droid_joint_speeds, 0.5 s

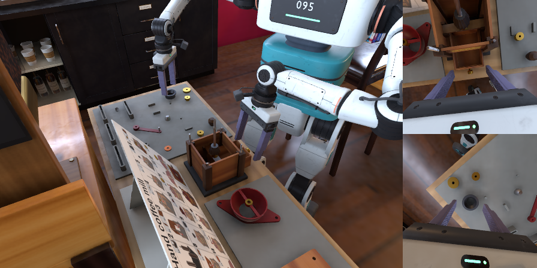R joints 93 110 -116 122 -104 72 -95, 242 -486 838, 0 -1 -100, 94 34 0, 82. L joints 69 15 -93 112 -123 87 74, 357 -17 838, 18 -8 -98, -41 -91 0, 97. Torso joints 385. Base. Camera 933 272 1455, -57 -48 -66, -62 78 -3

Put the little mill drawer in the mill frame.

[0.00, 0.00, 0.00, 0.00, 0.00, 0.00, 0.00, 0.36, -0.01, 0.03, -0.02, 0.09, -0.07, 0.00, 0.06, 0.24, 0.000, 0.000, 0.000, 0.000]
